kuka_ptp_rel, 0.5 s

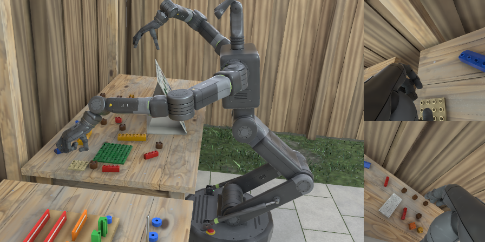R joints 131 42 -90 107 -94 88 -116, 498 -147 354, 0 0 -100, 100 1 0, 96, tips 15 -12 123, 21 106 124, 4 106 125, -13 107 122, -28 104 102. L joints 86 57 -85 65 60 -53 45, 645 496 49, 0 0 -100, -90 -45 0, 24, tips 16 -20 107, 17 -74 107, 6 -44 75, -10 -40 66, -22 -39 60. Torso joints 196. Base. Camera 136 1692 724, 8 -92 -38, -99 -11 6

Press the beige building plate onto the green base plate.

L: PTP_REL {A1 0.42, A2 -3.09, A3 0.13, A4 0.60, A5 -8.64, A6 -12.78, A7 22.29}
L: GRIP(23.7)
